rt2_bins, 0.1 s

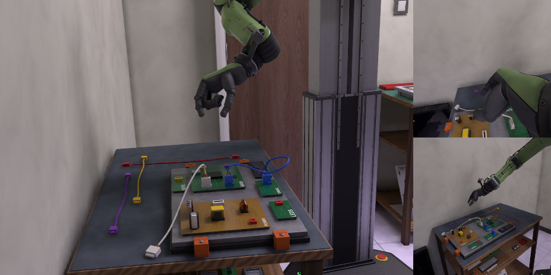R 364 -614 1042, 57 -32 -76, -50 -87 -1, 23, tips 15 20 125, 15 74 125, 6 43 74, -10 40 66. Base. Camera 1372 -862 1271, -94 21 -27, 24 97 -5

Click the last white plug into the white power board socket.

0 128 128 128 128 128 128 193 128 128 128 128 128 128 128 128 128 128 128 128 135 128 126
